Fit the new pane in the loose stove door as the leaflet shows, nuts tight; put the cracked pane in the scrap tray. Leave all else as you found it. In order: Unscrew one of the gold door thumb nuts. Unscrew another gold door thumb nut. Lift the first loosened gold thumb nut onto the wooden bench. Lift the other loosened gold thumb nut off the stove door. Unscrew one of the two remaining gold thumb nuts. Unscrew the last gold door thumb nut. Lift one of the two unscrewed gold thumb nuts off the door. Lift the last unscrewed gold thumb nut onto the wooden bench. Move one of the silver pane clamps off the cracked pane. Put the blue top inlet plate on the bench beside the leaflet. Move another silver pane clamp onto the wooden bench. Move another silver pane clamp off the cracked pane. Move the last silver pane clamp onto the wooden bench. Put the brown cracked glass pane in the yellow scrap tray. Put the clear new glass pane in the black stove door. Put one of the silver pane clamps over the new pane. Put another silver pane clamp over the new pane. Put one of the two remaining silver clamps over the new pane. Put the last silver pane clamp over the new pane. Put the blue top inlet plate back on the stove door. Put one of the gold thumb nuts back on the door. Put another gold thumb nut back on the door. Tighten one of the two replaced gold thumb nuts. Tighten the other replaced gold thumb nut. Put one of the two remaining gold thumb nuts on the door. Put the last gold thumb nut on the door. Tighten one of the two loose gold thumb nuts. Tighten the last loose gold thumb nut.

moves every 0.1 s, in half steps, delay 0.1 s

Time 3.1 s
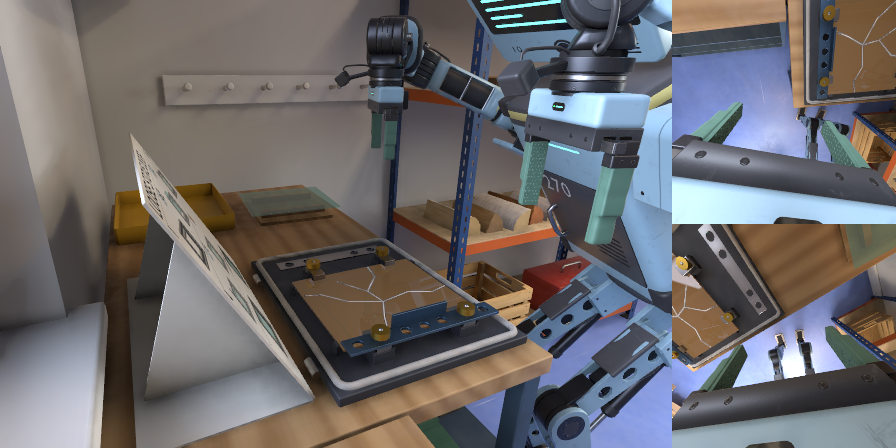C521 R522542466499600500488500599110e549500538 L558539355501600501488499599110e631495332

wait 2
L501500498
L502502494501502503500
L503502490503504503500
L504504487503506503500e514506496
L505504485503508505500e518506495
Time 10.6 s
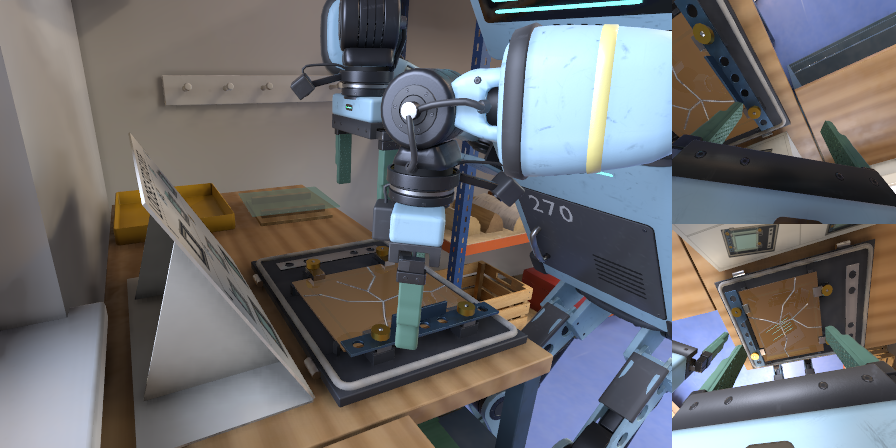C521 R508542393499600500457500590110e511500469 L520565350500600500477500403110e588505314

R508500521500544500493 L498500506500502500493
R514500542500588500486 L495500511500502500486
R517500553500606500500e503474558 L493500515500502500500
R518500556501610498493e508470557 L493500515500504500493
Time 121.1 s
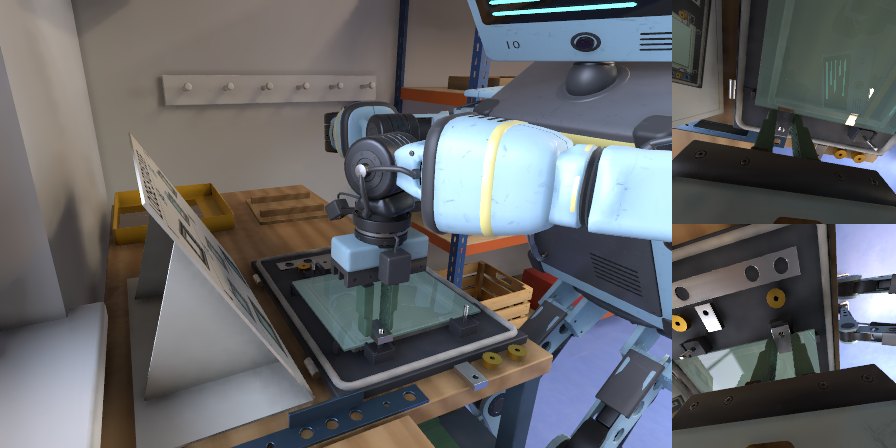C521 R521583426500600501591499542021e503538501 L512583368500600500590500543021e576524323

L500522500
R500506500
hold
hold
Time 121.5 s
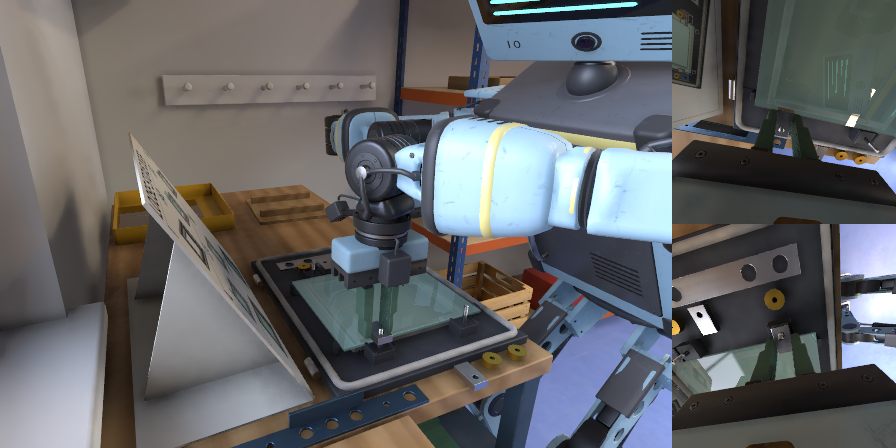C521 R522584426500600500591500542021e503539501 L512583368500600500590500543021e576524323

L499514497
L499506497
hold
L501506496
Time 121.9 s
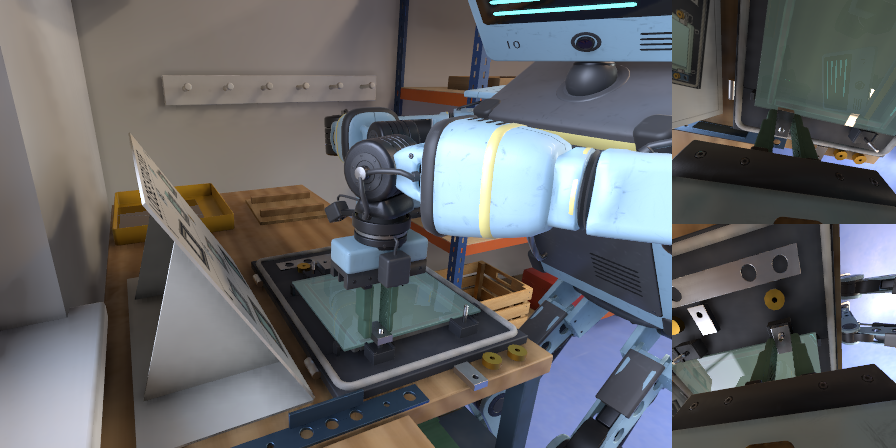C521 R522584426500600500591500542021e503539501 L512583368500600500590500543021e576524323

hold
R500502500500500500500 L503506497
L503508499
L502508501
L501508503
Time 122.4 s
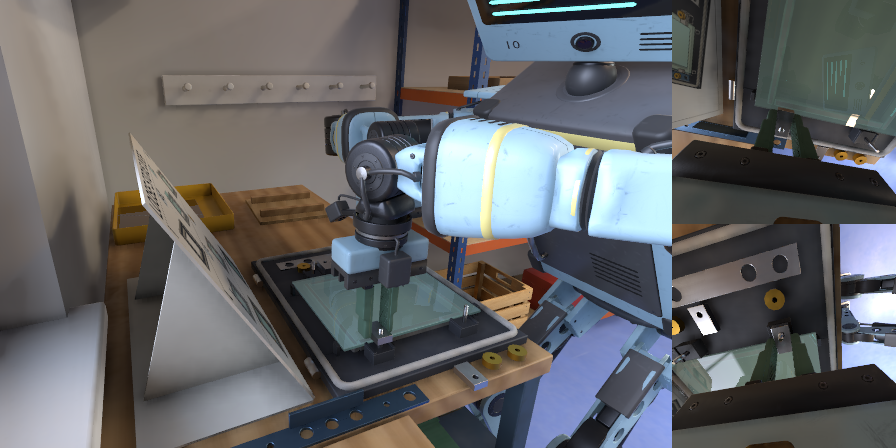C521 R522584426500600500591500542021e503539501 L512583368500600500590500543021e576524323

L499508502
L498508499
L499510497
L499512497
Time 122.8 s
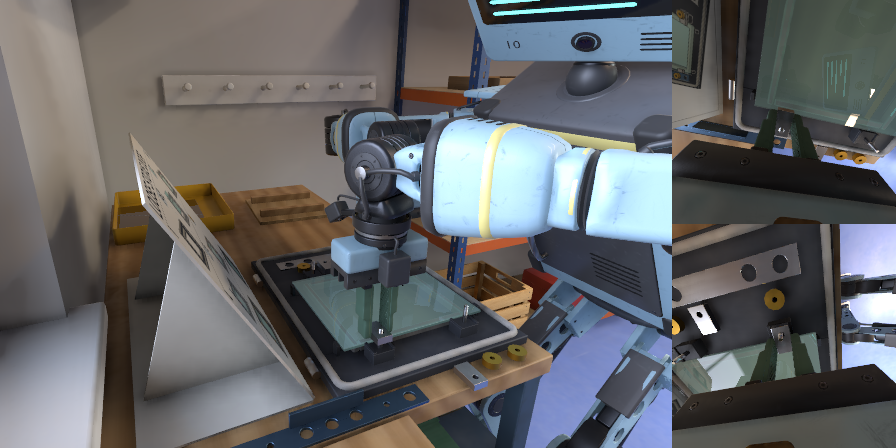C521 R522584426500600500591500542021e503539501 L512583368500600500590500543021e576524323

L501516498
L501518498
L501520498
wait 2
L499514497
L497506497
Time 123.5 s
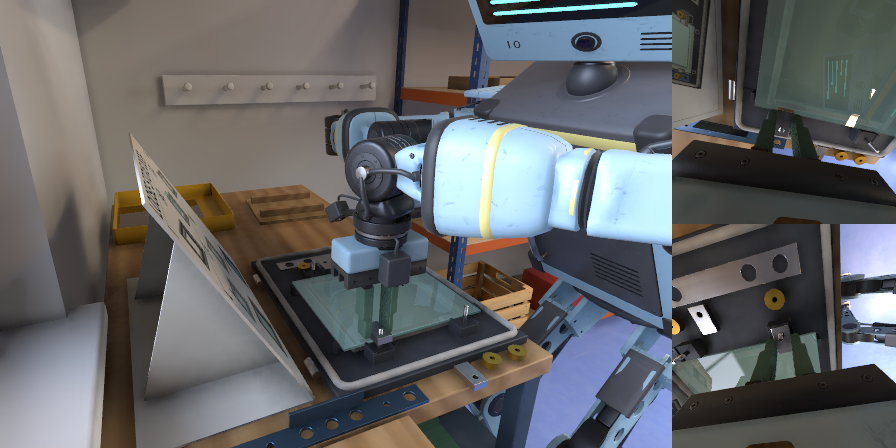C521 R522584426500600500591500542021e503539501 L512583368500600500590500543021e576524323

hold
L501506496
L506506495
L507508498
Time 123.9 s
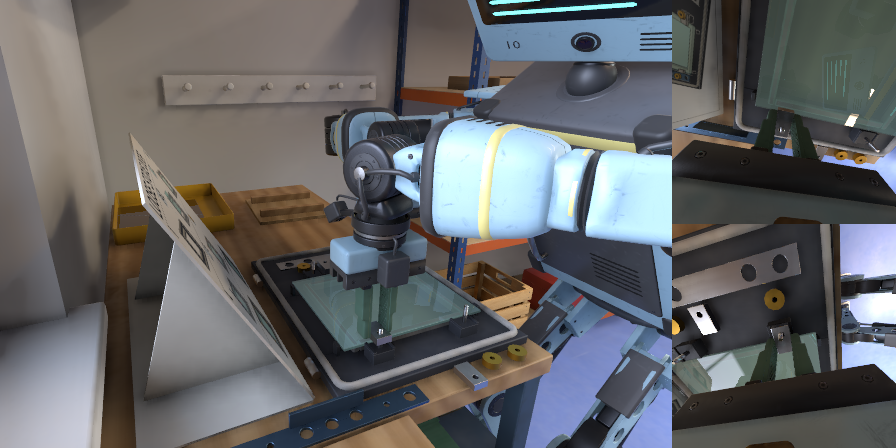C521 R522584426500600500591500542021e503539501 L512583368499600501591500542021e576524323

L506508500
L505508504
L501508503
L497508501
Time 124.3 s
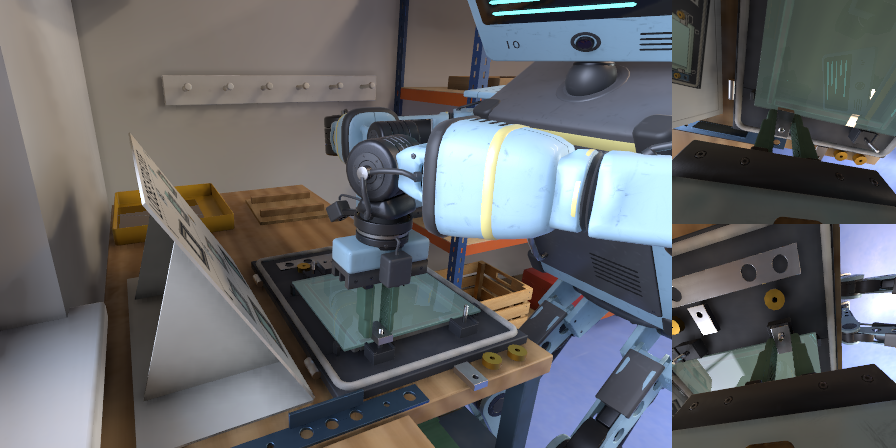C521 R522584426500600500591500542021e503539501 L513583368500600500590500543021e576524323

L496508501
L495510496
L499504497
L503504499e500494500
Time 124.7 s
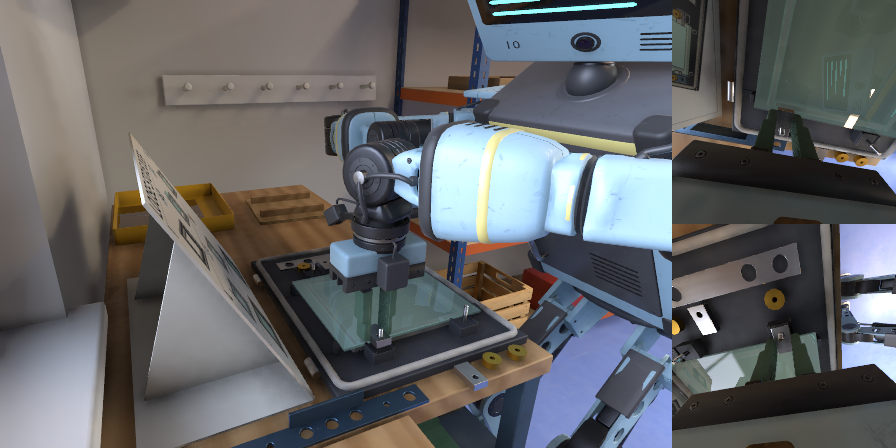C521 R522584426500600500591500542021e503539501 L512585368500600501590499543021e576525323

L503506499
L503506499
hold
L501502498
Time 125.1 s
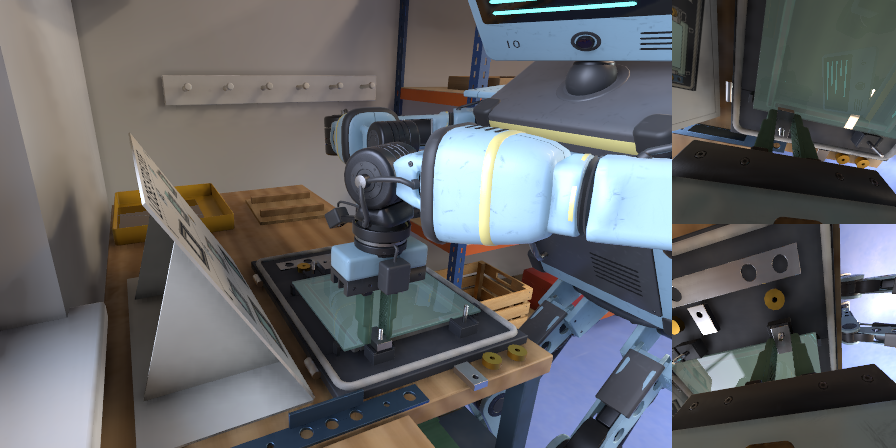C521 R522584426500600500591500542021e503539501 L512586368500600501590500543021e576525323

hold
hold
R500504500500500500510 L501500498498502499510
hold
L500500500500500500500
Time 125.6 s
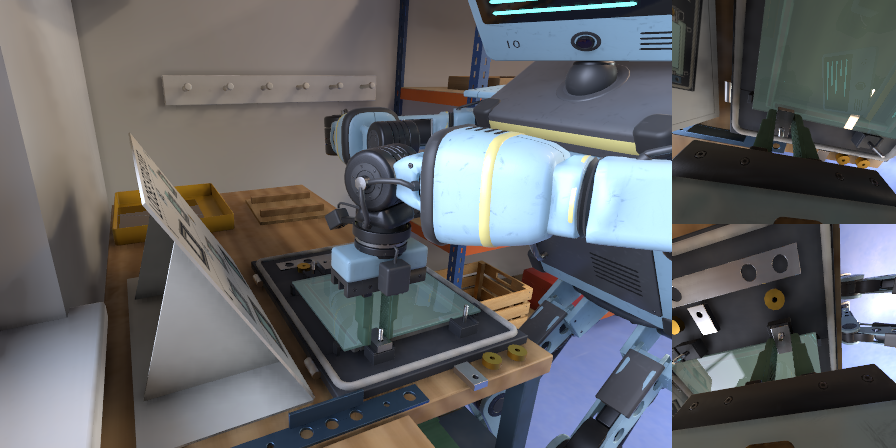C521 R522585426500600500591500542031e503539501 L513586368500600500591500542031e576525323

hold
R498488499 L500486500
R497466501 L500462500
R485454500 L516450497
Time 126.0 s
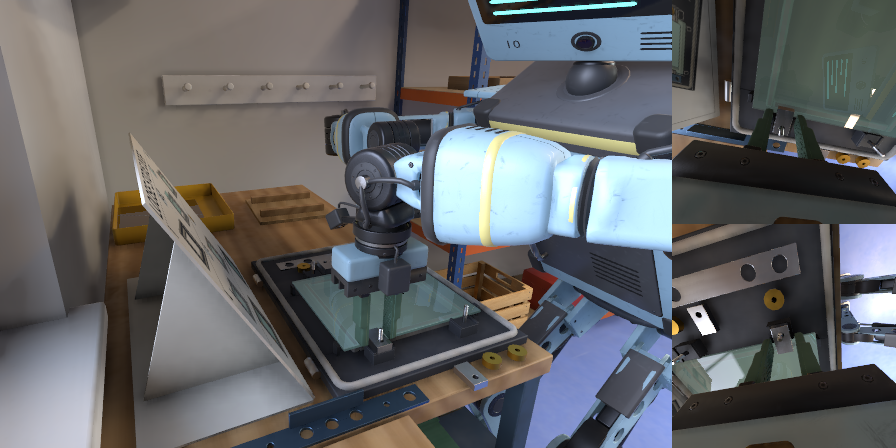C521 R522583426500600500591500542031e503537501 L512584368500600500591500542031e576523323

R465460499 L543454490
R444472499 L573470481
R425482500e501484509 L594488475e565484440
R418492500 L600502474
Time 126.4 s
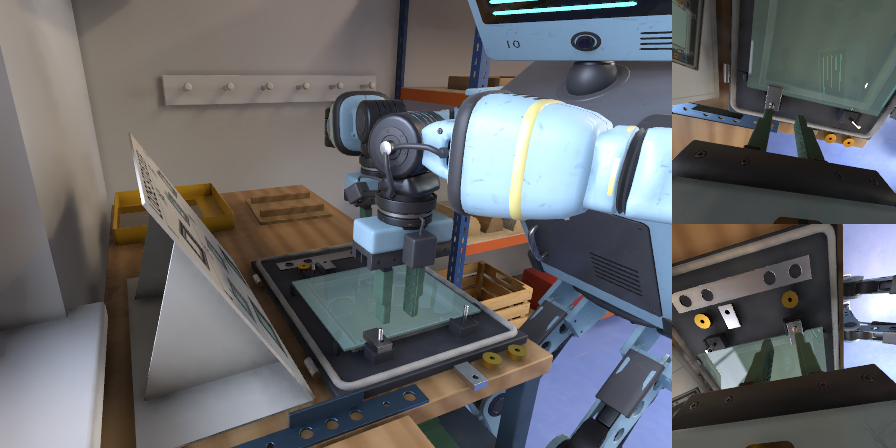C521 R513575426500600500591500542031e503534502 L524575365500600500591500542031e586519314

R418502500 L597514478
R431516500 L572530483
R452530500 L536548490
R473530500 L511546497
